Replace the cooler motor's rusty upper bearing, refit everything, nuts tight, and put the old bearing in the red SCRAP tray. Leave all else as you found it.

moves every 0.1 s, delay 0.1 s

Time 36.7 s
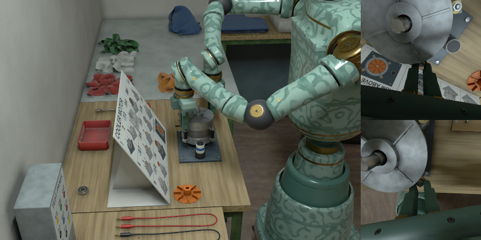C532 R526713599500600500466500594009e538632666 L502714571500600500534500406009e557672527

R499499501500464500500 L501499498501465500500e501500499
R499499502500450500500 L502499498501450500497
R498499502499443501497 L503499498501443500500
R498499501499446501500 L503499499501446500500
R498499500500467500500 L502499499500466500500
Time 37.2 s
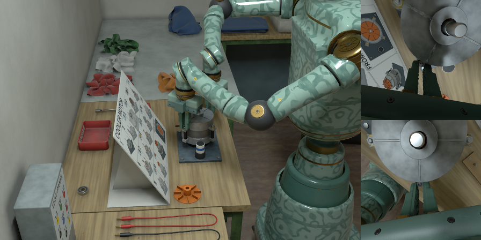C532 R525713600500600500408500539009e538637668 L503713570500600500592500461009e558672525

R500499500500488500500
R500499500
L500499500500500500500
hold
R500499500500502500505 L500499500500501500505
R501499500500509500500 L500499500500509500500
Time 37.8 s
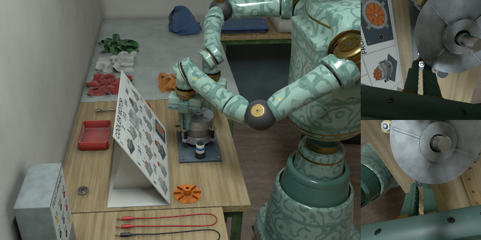C532 R525713600500600500402500520009e538639669 L503713570500600500598500480009e557671525

R502500499500519500500 L499499500500519500500
R503500499500535500500 L499500501500535500500
R503500499500550499500 L499500502499550500500e501504506
R503499498501557499500 L499499502499557501500
R503499497501554499500 L498499503500554501500
